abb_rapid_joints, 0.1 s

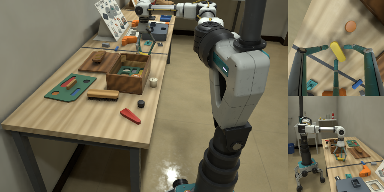R joints 94 112 -89 91 91 -87 -11, 239 -799 31, 0 0 -100, 98 -18 0, 62, tips 0 -37 199, 32 19 199, -32 19 199. Torso joints 249. Base. Camera 399 601 633, -10 -83 -55, -99 11 2
MoveAbsJ [94.1,112.1,-89.5,90.6,91.0,-87.3,-11.0], vmax, fine, tool0;
g_MoveTo 61.9;
Set_thumb [0.0,-37.3,199.2];
Set_index [32.3,18.6,198.9];
Set_middle [-32.3,18.9,199.1];
Set_torso [249.0];
Set_base [0.0,0.0,0.0];

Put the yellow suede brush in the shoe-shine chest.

g_MoveTo 41.3;
Set_thumb [0.0,-26.3,199.2];
Set_index [20.8,12.1,199.4];
Set_middle [-23.4,12.9,199.1];
